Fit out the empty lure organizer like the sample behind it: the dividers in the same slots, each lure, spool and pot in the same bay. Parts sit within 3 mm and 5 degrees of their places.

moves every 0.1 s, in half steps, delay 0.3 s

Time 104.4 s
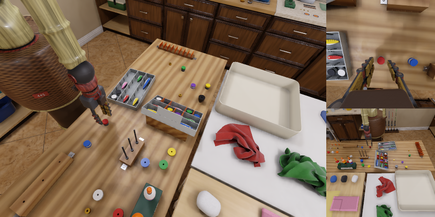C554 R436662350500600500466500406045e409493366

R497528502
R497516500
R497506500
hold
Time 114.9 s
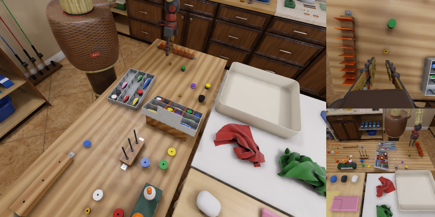C554 R516657484500600500466500406032e468494484

B489514500
B492511500
B494507500
B497504500
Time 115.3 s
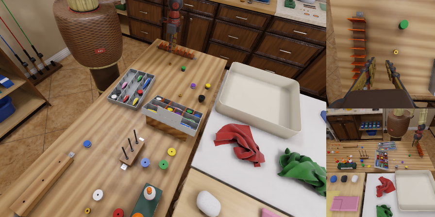C554 R521657493500600500466500406032e473494494

hold
hold
hold
hold
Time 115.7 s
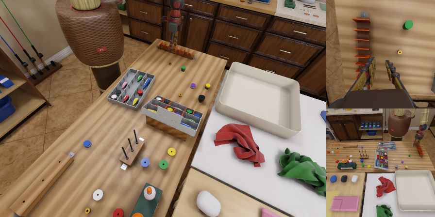C554 R522657496500600500466500406032e475494498

R500496500500500500514
R505496486
R513496465
R525498433
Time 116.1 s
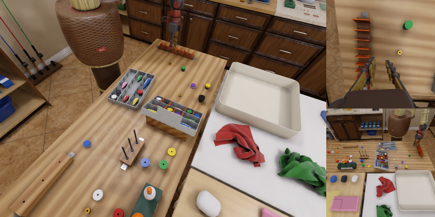C554 R522657496500600500466500406032e475494498

R538496408
R547496389499500498500
R551496381
R551496379
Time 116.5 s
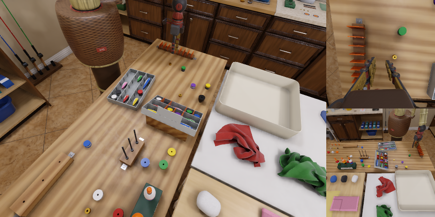C554 R526657487499600500466500406032e476496494

R552494380
R551496379
R551496379
R551498379
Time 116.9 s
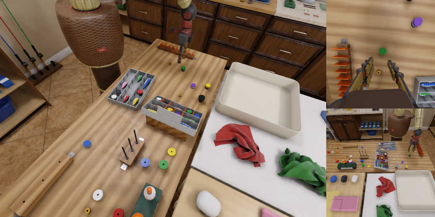C554 R536657466500600501466501406046e479501480

R549500383
R543506397
R536512415
R523518445
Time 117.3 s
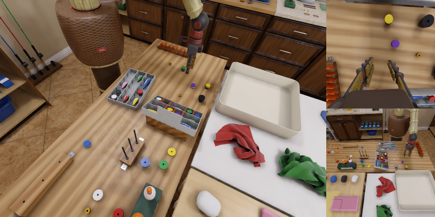C554 R548657438499600501466501406046e481510466

R513518470
R501510492
hold
hold
